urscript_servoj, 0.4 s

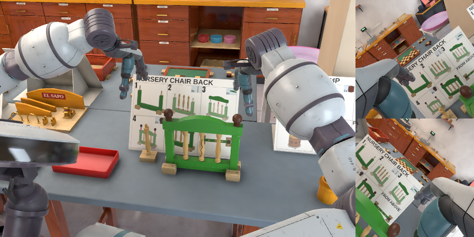R joints 135 58 -71 99 82 -76 18, 809 -295 1111, 10 -2 -99, 92 38 8, 119, tips 21 -14 152, 34 130 154, 9 130 155. L joints 138 36 -71 104 71 -98 63, 764 71 1127, 0 0 -100, -100 0 0, 119, tips 22 14 152, 34 -130 154, 9 -130 154. Torso joints 273. Camera -158 -426 1634, 80 29 -53, 33 -94 -2
servoj([2.3510, 1.0197, -1.2370, 1.7305, 1.4326, -1.3337, 0.3215]) # right
rq_move(0) # right
set_thumb([0.021, -0.014, 0.152]) # right
set_index([0.034, 0.130, 0.154]) # right
set_middle([0.009, 0.130, 0.155]) # right
servoj([2.4049, 0.6348, -1.2347, 1.8214, 1.2365, -1.7109, 1.1022]) # left
rq_move(0) # left
set_thumb([0.022, 0.014, 0.152]) # left
set_index([0.034, -0.130, 0.154]) # left
set_middle([0.009, -0.130, 0.154]) # left
set_torso([0.273])

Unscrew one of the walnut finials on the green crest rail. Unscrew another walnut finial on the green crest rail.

servoj([2.3486, 0.9879, -1.2215, 1.6804, 1.5400, -1.3828, 0.2283]) # right
set_middle([0.008, -0.130, 0.154]) # left
